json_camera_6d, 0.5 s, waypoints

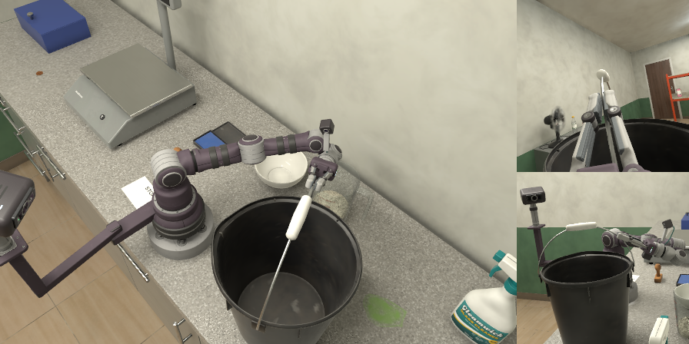R 106 21 826, -30 31 -90, -92 -34 19, 4. Camera 1891, 1 -66 -75
{"arm": {"position": [0.106, 0.021, 0.826], "rotation": [0.242, -0.888, -0.391, -0.922, -0.336, 0.193], "gripper": 0.004}}

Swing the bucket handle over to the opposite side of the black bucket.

{"arm": {"position": [0.102, 0.020, 0.828], "rotation": [0.165, -0.865, -0.474, -0.931, -0.296, 0.215], "gripper": 0.019}}
